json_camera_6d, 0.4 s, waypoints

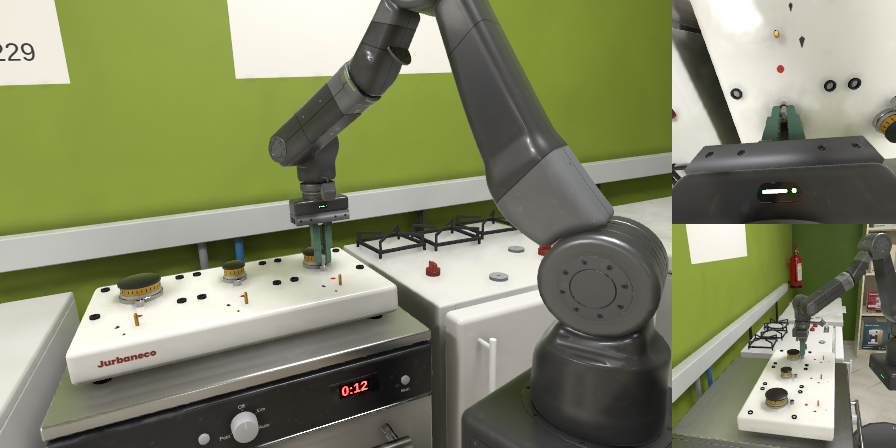R -27 64 897, 6 97 23, -93 14 -33, 9. Base. Camera 1215, -7 -97 -23
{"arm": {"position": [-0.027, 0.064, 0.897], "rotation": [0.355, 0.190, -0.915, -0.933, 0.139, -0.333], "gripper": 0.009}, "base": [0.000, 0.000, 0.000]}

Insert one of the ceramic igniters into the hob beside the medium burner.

{"arm": {"position": [-0.026, 0.071, 0.898], "rotation": [0.355, 0.189, -0.915, -0.933, 0.138, -0.333], "gripper": 0.024}, "base": [0.000, 0.000, 0.000]}
